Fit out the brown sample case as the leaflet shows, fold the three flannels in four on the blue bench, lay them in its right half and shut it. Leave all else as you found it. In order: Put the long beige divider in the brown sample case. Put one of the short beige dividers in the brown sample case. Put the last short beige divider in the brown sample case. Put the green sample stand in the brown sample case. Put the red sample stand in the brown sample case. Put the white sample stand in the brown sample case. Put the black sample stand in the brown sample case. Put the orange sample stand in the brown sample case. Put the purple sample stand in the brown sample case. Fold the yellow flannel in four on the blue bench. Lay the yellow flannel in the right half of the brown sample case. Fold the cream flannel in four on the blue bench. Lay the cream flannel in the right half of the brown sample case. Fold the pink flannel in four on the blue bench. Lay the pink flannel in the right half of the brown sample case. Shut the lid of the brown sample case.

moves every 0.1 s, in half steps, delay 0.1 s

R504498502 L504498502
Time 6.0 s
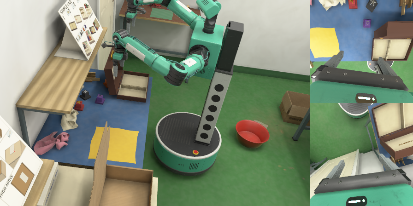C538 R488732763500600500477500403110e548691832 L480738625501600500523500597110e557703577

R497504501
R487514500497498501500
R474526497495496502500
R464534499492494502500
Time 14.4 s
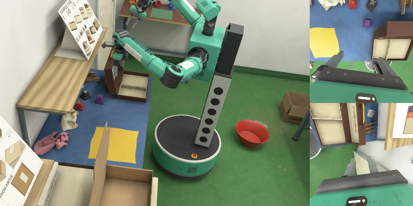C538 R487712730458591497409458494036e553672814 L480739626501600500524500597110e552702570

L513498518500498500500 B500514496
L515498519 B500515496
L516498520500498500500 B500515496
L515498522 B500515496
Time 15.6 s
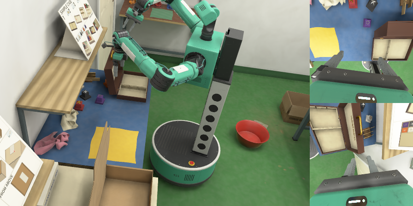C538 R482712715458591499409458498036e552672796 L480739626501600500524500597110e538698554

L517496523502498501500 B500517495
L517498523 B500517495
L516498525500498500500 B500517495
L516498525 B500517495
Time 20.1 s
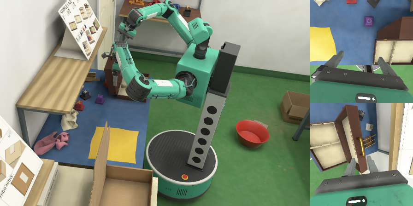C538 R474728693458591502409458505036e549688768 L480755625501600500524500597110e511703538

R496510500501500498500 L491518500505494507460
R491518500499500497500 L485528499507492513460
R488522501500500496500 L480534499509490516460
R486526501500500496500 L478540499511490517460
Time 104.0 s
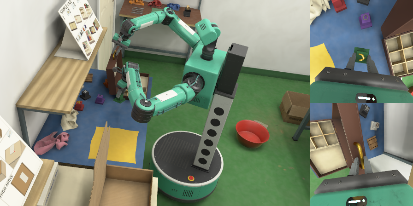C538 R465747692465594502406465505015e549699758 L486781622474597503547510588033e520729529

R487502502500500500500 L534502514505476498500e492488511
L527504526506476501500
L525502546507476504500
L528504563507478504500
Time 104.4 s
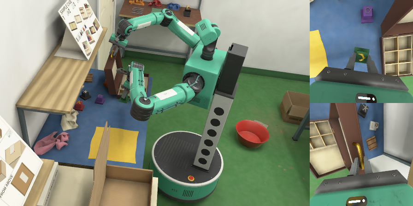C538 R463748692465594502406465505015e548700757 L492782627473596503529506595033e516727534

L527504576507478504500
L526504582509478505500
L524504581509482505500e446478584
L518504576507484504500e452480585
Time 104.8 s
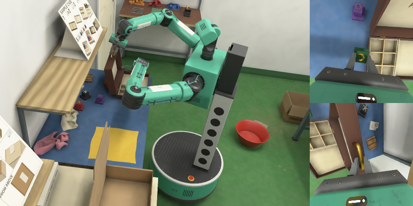C538 R463748692465594502406465505015e548700757 L497784644470595503514501599033e503722551

L505506571504488505500e458486582
L493506569503494504500e465492579
L481508569501496503500
L475508568501496503500
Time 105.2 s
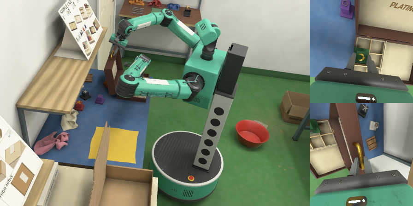C538 R463748692465594502406465505015e548699757 L496786659467595503508500600033e495719568

L473510563
L475510555501498503500
L480512541
L487512529
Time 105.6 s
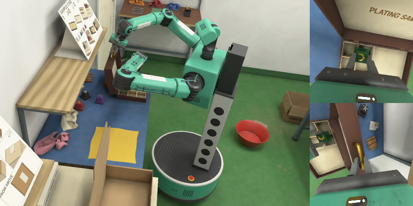C538 R463748692465594502406465505015e548699757 L490789670466594502506500600033e491721580

L494506515
L500502504
hold
hold
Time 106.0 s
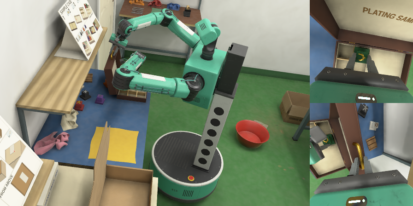C538 R463748692465594502406465505015e548699757 L489790672466594503506499600033e490721581

hold
hold
hold
R503498504
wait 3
L502500501
L499502502
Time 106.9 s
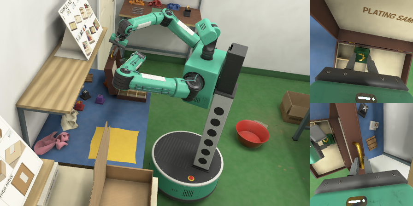C538 R463748692465594502406465505015e548699757 L489790672466594503506499600033e490721581

L498506504
L499508502
L502508501
L502506501
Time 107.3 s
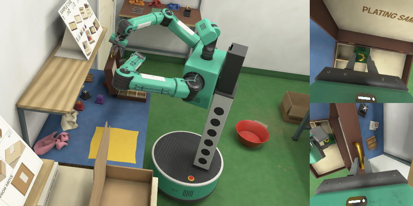C538 R463748692465594502406465505015e548699757 L488792673466594502506500600033e490722582

L504506502e499502506
L502508501e499500502
L502508501
L502506501
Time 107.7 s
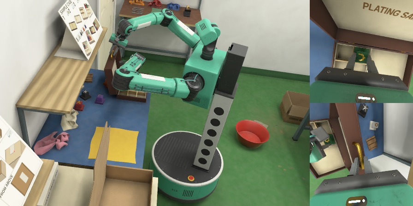C538 R463748692465594502406465505015e548700757 L488794673466594503506499600033e490723582

L503506499
L503506499
L504508502
L504508502
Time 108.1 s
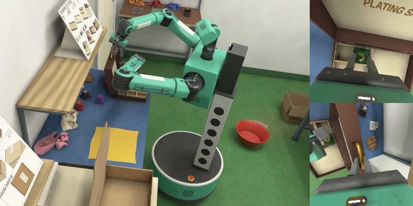C538 R463748692465594502406465505015e548700757 L488795672466594503506499600033e489724582

L502508501
L502506501
L502506501
L503504499
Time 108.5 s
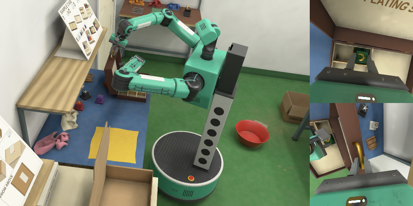C538 R463748692465594502406465505015e548700757 L488798673466594503506499600033e489725583

L503504499
L502498501
hold
hold
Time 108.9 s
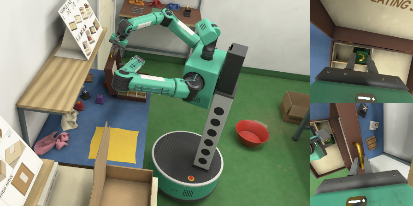C538 R463748692465594502406465505015e548700757 L488798673466594502506500600033e489725583

hold
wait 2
L503498499500500500514
hold
hold
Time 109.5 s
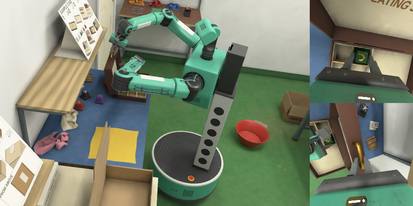C538 R463748692465594502406465505015e548700757 L488798673466594503506499600047e489725583

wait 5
L504498502
hold
hold
L502498501
hold
L502496501500500500503
L504484502
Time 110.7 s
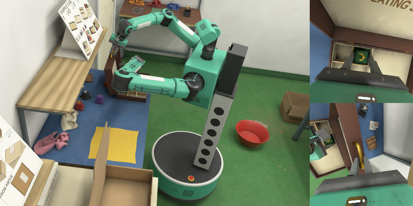C538 R463748692465594502406465505015e548700757 L488798673466594503506499600047e489725583

L504470502
L507460499
L511458497
L514466487
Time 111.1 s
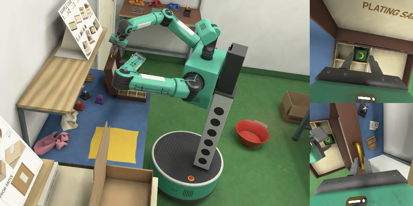C538 R463748692465594502406465505015e548700757 L489791672466594503506499600050e490722582

L519478474
L522486455499500497500
L523488440e519494440
L522490430
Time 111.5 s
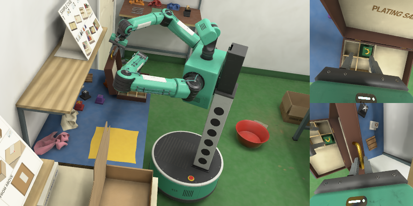C538 R463748692465594502406465505015e548700757 L493787664467594503506499600050e493720572

L517494425498498499500
L509496428499498497500
L503496431499500497500
L494498435499500497500
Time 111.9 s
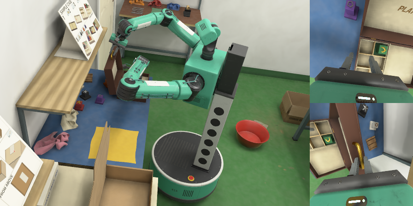C538 R463748692465594502406465505015e548700757 L495786648469595503506499600050e500723555

L485500440
L479500439498500499500e541514436
L474500438499500497500e545512438
L471500439499500497500
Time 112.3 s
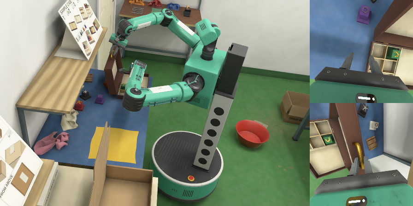C538 R463748692465594502406465505015e548700757 L491787634470595502506499600050e509726541

L470500443
L468502449498500499500
L467502455
L467500464
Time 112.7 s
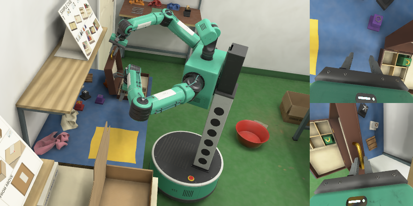C538 R463748692465594502406465505015e548700757 L484787623472596502506500600050e518730531

L464500469
L458500477501500503500
L450500482500500504500
L441500487500498504500
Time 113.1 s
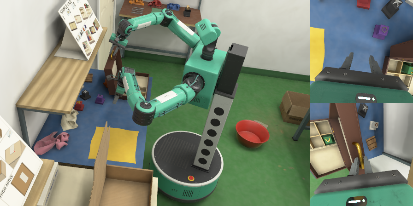C538 R463748692465594502406465505015e548700757 L474788617470596502506500600050e521732528

L435500490500498504500e490492510
L431500493500500504500
L431500497499500506500
L435502499500500504500
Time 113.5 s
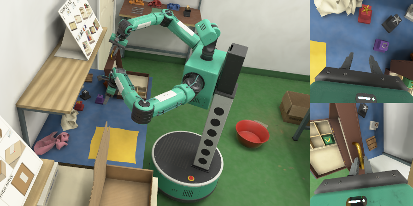C538 R463748692465594502406465505015e548700757 L459789615468595502505500600050e518731531

L436502502502500505500
L437502503
L441502504
L441502504499498502500
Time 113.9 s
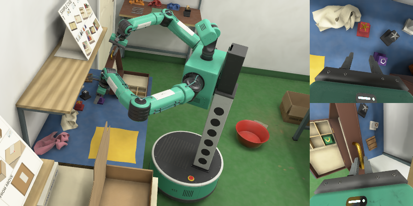C538 R463748692465594502406465505015e548700757 L445790615466594502505500600050e513731535

L443504505
L444504506e474490531
L451504507e472494535
L460500508e478498529
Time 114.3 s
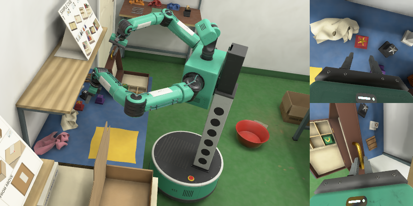C538 R463748692465594502406465505015e548700757 L434791616466594502504500600050e509731540

L472502505500498500500
L486498504
hold
hold
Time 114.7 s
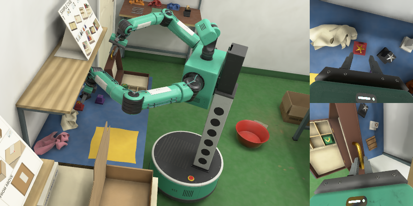C538 R463748692465594502406465505015e548700757 L429792617466594501503500600050e506730544

hold
hold
L498500499
L493502496
L488506496
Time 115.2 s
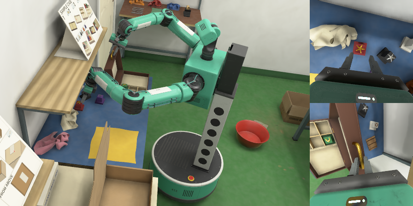C538 R463748692465594502406465505015e548700757 L428792616466594501503500600050e506730544

L487510495
L488514496
L490514497
L493516501
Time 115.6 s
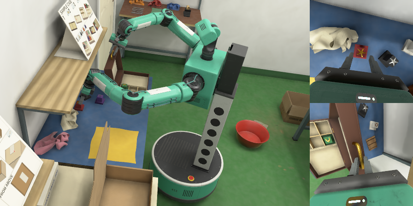C538 R463748692465594502406465505015e548700757 L425795615466594501503500600050e505732545

L495516502
L497514501
L497510501
hold
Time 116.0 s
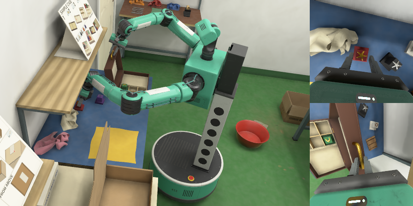C538 R463748692465594502406465505015e548700757 L423799615466594501503500600050e504733546

L502500501
hold
hold
L504496502500498500460
L504496502500498500460
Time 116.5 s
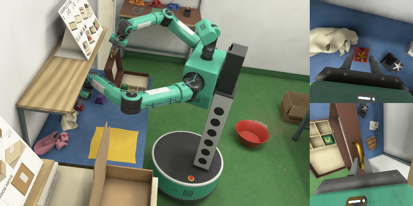C538 R463748692465594502406465505015e548700757 L423800615466594501503500600048e504733546

L502496501500500500462
hold
hold
hold
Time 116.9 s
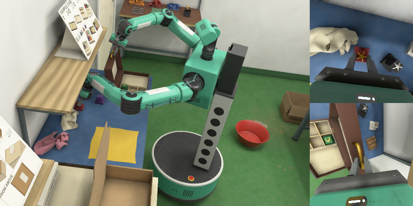C538 R463748692465594502406465505015e548700757 L423800615466594501503500600033e504733546

L509482500
L513466500
L525460500
L539462498e513486484
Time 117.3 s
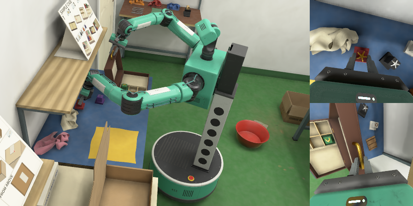C538 R463748692465594502406465505015e548700757 L426795615466594501503500600033e505732545

L558466497499502502500e520488475
L574472497e526494469
L582480499e531496464
L586484501
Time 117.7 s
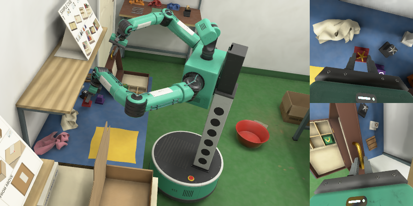C538 R463748692465594502406465505015e548699757 L438789615465594501504500600033e510730539

L586486501499500497500
L586488501500502496500
L588490504500502496500
L590490505500502496500
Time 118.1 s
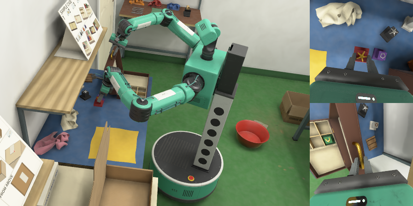C538 R463748692465594502406465505015e548700757 L458787615466594502505500600033e518731531

L588492509
L585494511498500495500
L577494517e501490503
L568494525500502496500
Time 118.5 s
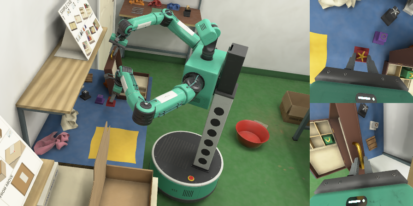C538 R463748692465594502406465505015e548700757 L476785617469595501505500600033e521731528

L559496534
L551498544
L547502557500500500500
L545502568499500502500
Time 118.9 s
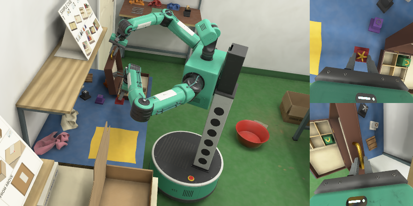C538 R463748692465594502406465505015e548700757 L487785627470595502506500600033e515728534

L542500575
L536500576e443474581
L520502577501500503500e447476583
L503504574502500505500e454482582
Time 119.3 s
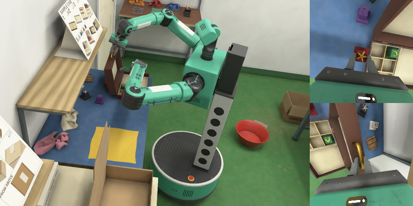C538 R463748692465594502406465505015e548700757 L493786641469595501506501600033e506724546

L487506570502500505500
L478508563
L479512548501500503500
L487514529
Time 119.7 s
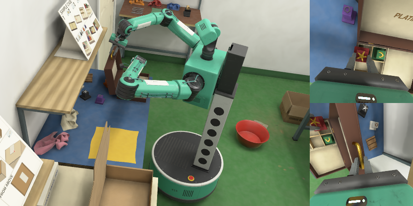C538 R463748692465594502406465505015e548700757 L490788655467594501505500600033e497722562

L493508512
L500502504
L502498501
hold
L502498501
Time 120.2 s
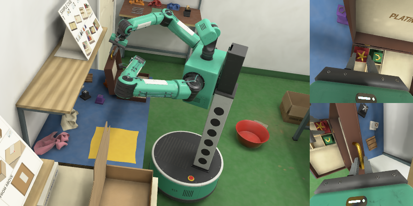C538 R463748692465594502406465505015e548700757 L488790657466594502505500600033e495723566

L502500501
L499504502
L499506502500498500500
L502506501
L502506501
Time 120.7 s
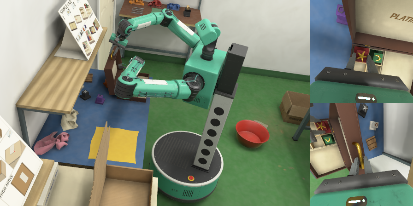C538 R463748692465594502406465505015e548700757 L488791658466594502505500600033e494724566

L502508501
L502498501
hold
hold
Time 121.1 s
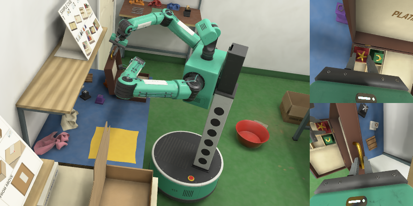C538 R463748692465594502406465505015e548700757 L488792658466594502505500600033e494724566

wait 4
L503498499
hold
L503500499
L503504499
L503508499
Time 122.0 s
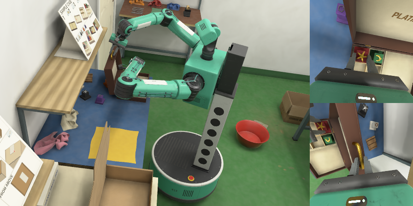C538 R463748692465594502406465505015e548700757 L488792657466594502505500600033e494724566

L502498501
hold
hold
hold
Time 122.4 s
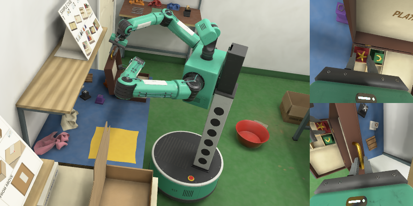C538 R463748692465594502406465505015e548700757 L488792657466594502505500600033e494724566

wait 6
L502500501
L502502501
L502504501
L502504501
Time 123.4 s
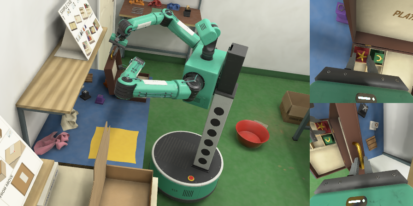C538 R463748692465594502406465505015e548700757 L488793657466594502505500600033e494725566

L502506501
L502506501
L501508503
L501508503
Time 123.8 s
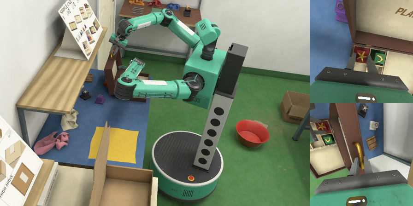C538 R463748692465594502406465505015e548700757 L488794657466594502505500600033e494725566

L502506501
L500506500
L500508500
L502506501
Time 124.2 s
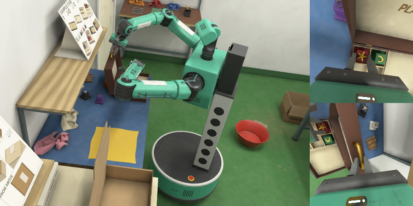C538 R463748692465594502406465505015e548700757 L488796657466594502505500600033e494726567

L502504501
L502504501
L502504501
L502504501
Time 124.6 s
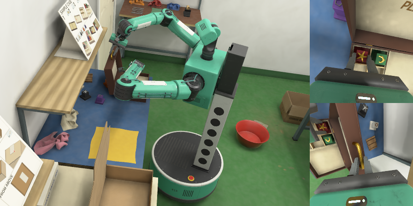C538 R463748692465594502406465505015e548700757 L488797657466594502505500600033e494727567

L502498501
hold
hold
hold
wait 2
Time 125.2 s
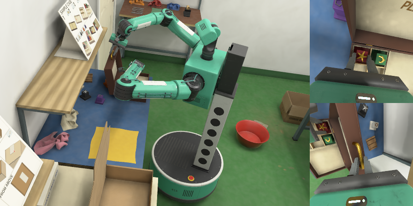C538 R463748692465594502406465505015e548700757 L488797657466594502505500600033e494727567

L502498501500500500514
hold
hold
L502498501
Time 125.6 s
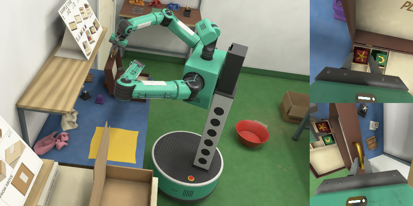C538 R463748692465594502406465505015e548700757 L488797657466594502505500600047e494727567

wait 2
L504482502500500500503
L504466500
L507456499
L512458495
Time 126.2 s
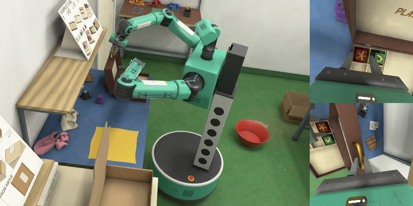C538 R463748692465594502406465505015e548700757 L488793657466594502505500600050e494726566

L517472477
L520484454499502497500
L518492433
L513494421499502497500e545510417
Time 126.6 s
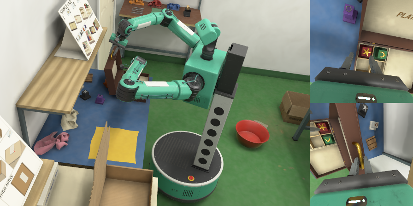C538 R463748692465594502406465505015e548700757 L492788648467594502506500600050e499725556

L501498423500502496500e550512420
L487498432500502496500
L472498437499504497500
L462500439499504497500
